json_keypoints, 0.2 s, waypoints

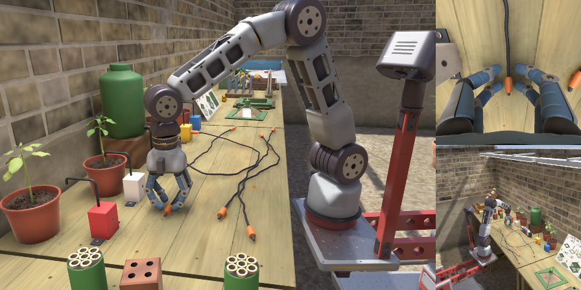R 803 186 20, -1 -3 -100, -99 16 0, 20, tips 18 -19 146, 18 18 146, -18 18 146, -18 -18 146. Base. Camera 686 881 409, 0 -95 -33, -100 1 -1
{"arm": {"points": [804.3, 190.1, 140.0, 823.4, 182.9, 20.0, 783.5, 189.3, 20.1], "thumb": [18.1, -18.8, 146.0], "index": [18.4, 17.6, 146.1], "middle": [-18.4, 17.5, 146.1], "ring": [-18.4, -18.2, 146.3]}, "base": [0.0, 0.0, 0.000]}

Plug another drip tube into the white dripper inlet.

{"arm": {"points": [805.0, 189.8, 135.5, 824.8, 182.7, 15.5, 782.8, 189.5, 15.7], "thumb": [18.1, -19.6, 146.2], "index": [18.4, 19.1, 146.5], "middle": [-18.4, 19.0, 146.5], "ring": [-18.4, -19.3, 146.7]}, "base": [0.0, -0.1, 0.000]}
